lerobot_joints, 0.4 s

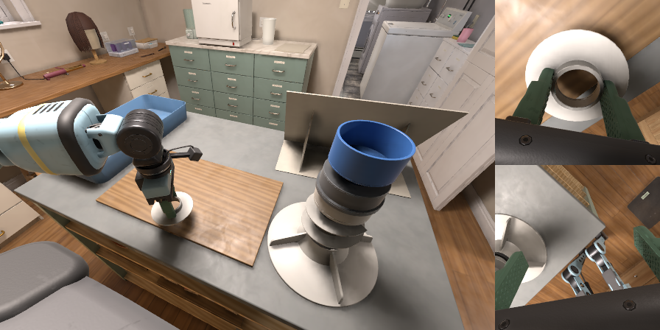R joints 154 61 -95 106 -67 109 -97, 438 -332 308, 0 0 -100, -57 -82 0, 110. L joints 122 71 -97 125 88 -86 -1, 412 326 72, 0 0 -100, -81 -58 1, 48. Torso joints 371. Base. Head 23 42. Camera 204 32 480, 69 28 -67, 38 -92 0
{"right_j1.pos": 153.9, "right_j2.pos": 60.9, "right_j3.pos": -95.3, "right_j4.pos": 106.1, "right_j5.pos": -66.5, "right_j6.pos": 108.8, "right_j7.pos": -96.7, "right_grip.pos": 100, "left_j1.pos": 121.7, "left_j2.pos": 70.7, "left_j3.pos": -96.5, "left_j4.pos": 124.5, "left_j5.pos": 88.3, "left_j6.pos": -85.9, "left_j7.pos": -0.6, "left_grip.pos": 44, "t1.pos": 371.4, "forward.pos": 0.0, "left.pos": 0.0, "turn_left.pos": 0.0, "pan.pos": 22.5, "tilt.pos": 42.0}

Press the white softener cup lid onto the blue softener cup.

{"right_j1.pos": 153.8, "right_j2.pos": 60.9, "right_j3.pos": -95.4, "right_j4.pos": 106.3, "right_j5.pos": -66.6, "right_j6.pos": 108.6, "right_j7.pos": -96.7, "right_grip.pos": 100, "left_j1.pos": 129.7, "left_j2.pos": 60.4, "left_j3.pos": -92.3, "left_j4.pos": 122.8, "left_j5.pos": 98.2, "left_j6.pos": -92.9, "left_j7.pos": 8.1, "left_grip.pos": 35, "t1.pos": 372.6, "forward.pos": -0.1, "left.pos": 0.1, "turn_left.pos": 0.0, "pan.pos": 22.5, "tilt.pos": 42.0}
